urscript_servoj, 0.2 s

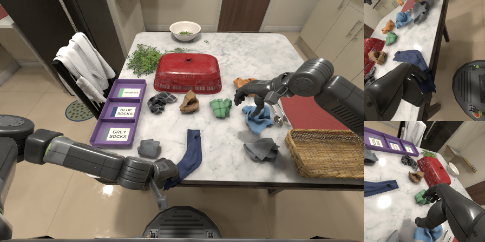R joints 52 60 -48 113 69 -67 11, 463 -232 207, 0 0 -100, 82 57 0, 57, tips 15 11 124, 21 82 125, 4 83 125, -13 83 122, -27 85 109. L joints 68 37 -115 129 24 -59 63, 254 57 21, -10 12 -99, -64 75 16, 39, tips 15 -20 124, 21 -74 126, 4 -74 126, -12 -74 122, -28 -76 109. Torso joints 321. Base. Head 0 52. Camera 77 -1 644, 60 0 -80, 0 -100 0
servoj([0.9108, 1.0444, -0.8445, 1.9806, 1.1983, -1.1610, 0.1854]) # right
rq_move(105) # right
set_thumb([0.015, 0.011, 0.124]) # right
set_index([0.021, 0.082, 0.125]) # right
set_middle([0.004, 0.083, 0.125]) # right
set_ring([-0.013, 0.083, 0.122]) # right
set_little([-0.027, 0.085, 0.109]) # right
servoj([1.1826, 0.6515, -2.0049, 2.2509, 0.4148, -1.0256, 1.0920]) # left
rq_move(152) # left
set_thumb([0.015, -0.020, 0.124]) # left
set_index([0.021, -0.074, 0.126]) # left
set_middle([0.004, -0.074, 0.126]) # left
set_ring([-0.012, -0.074, 0.122]) # left
set_little([-0.028, -0.076, 0.109]) # left
set_torso([0.321])
set_base([0.000, 0.000, 0.0000])
set_head([0.0008, 0.9063])

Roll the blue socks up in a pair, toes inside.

servoj([0.9116, 1.0443, -0.8445, 1.9808, 1.1981, -1.1619, 0.1857]) # right
rq_move(106) # right
set_ring([-0.012, 0.083, 0.122]) # right
set_little([-0.028, 0.084, 0.109]) # right
servoj([1.1427, 0.6823, -2.0240, 2.3016, 0.3220, -1.0728, 1.1625]) # left
rq_move(147) # left
set_index([0.021, -0.075, 0.126]) # left
set_middle([0.004, -0.075, 0.126]) # left
set_ring([-0.012, -0.075, 0.122]) # left
set_base([0.000, 0.000, 0.0001])
set_head([-0.0015, 0.9043])
